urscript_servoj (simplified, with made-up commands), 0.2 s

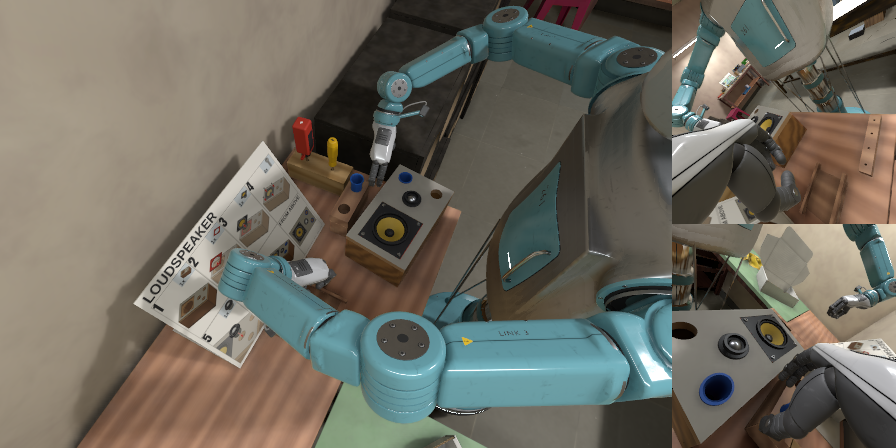R joints 73 50 -89 91 110 -53 -62, 446 -186 953, 0 1 -100, 1 100 1, 54, tips 15 12 125, 21 81 125, 4 81 125. L joints 95 25 -120 52 -34 82 64, 501 200 1004, 0 0 -100, 63 78 0, 5, tips 17 -33 107, 18 -61 108, 6 -44 74. Torso joints 401. Base. Camera 378 436 1734, 15 -48 -87, -95 -30 0
right: servoj([1.2674, 0.8691, -1.5497, 1.5847, 1.9122, -0.9267, -1.0780])
right: rq_move(111)
right: set_thumb([0.015, 0.012, 0.125])
right: set_index([0.021, 0.081, 0.125])
right: set_middle([0.004, 0.081, 0.125])
left: servoj([1.6597, 0.4444, -2.0935, 0.9137, -0.6019, 1.4268, 1.1198])
left: rq_move(242)
left: set_thumb([0.017, -0.033, 0.107])
left: set_index([0.018, -0.061, 0.108])
left: set_middle([0.006, -0.044, 0.074])
set_torso([0.401])
set_base([0.000, 0.000, 0.0000])

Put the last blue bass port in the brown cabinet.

right: servoj([1.3028, 0.7141, -1.5446, 1.3499, 1.9931, -1.0286, -1.2265])
right: rq_move(112)
left: servoj([1.6630, 0.4469, -2.0934, 0.9192, -0.6018, 1.4260, 1.1222])
left: rq_move(243)
left: set_thumb([0.018, -0.033, 0.107])
set_torso([0.400])
set_base([0.000, 0.000, -0.0001])
